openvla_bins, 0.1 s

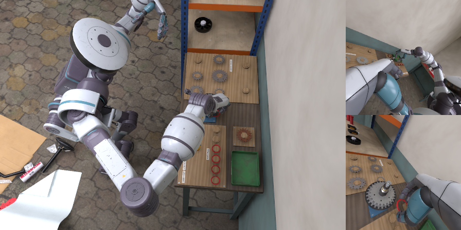R 203 -15 1563, 2 48 88, 83 -50 25, 35, tips 22 29 153, 34 84 154, 9 84 155. L -124 -422 1587, -51 85 -9, -86 -51 7, 119, tips 21 14 152, 30 -130 154, 6 -130 154. Base. Camera 2341, -2 -48 -88

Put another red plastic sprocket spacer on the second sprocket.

125 112 125 129 124 123 43 128 128 128 128 128 128 128 128 128 128 128 128 128 128 128 255 128 128 128 128 128 128 128 128 128 128 128 128
